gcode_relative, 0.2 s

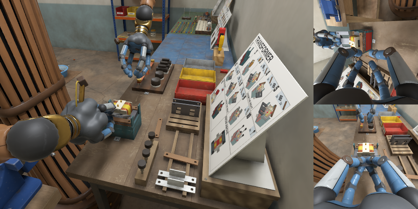R 470 -167 158, -8 88 -47, 73 -27 -62, 8, tips 0 -14 178, 13 -1 178, -1 14 178, -14 1 178. L 447 101 185, 6 -70 -71, -75 44 -50, 35, tips 0 27 179, 28 0 179, 0 -28 179, -27 0 179. Base. Camera 788 -573 542, -27 77 -58, 95 32 0

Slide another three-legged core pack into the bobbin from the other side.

T1 G91 G1 X0.2 Y-0.6 Z-20.3 A0.0 B0.0 C0.0 S0.0
T1 M100 (index) 1.3 -0.4 0.3
T1 M100 (middle) 0.2 1.6 0.6
T1 M100 (ring) -1.0 1.1 0.5
T2 G91 G1 X0.0 Y0.0 Z0.0 A0.0 B0.0 C0.0 S35.3
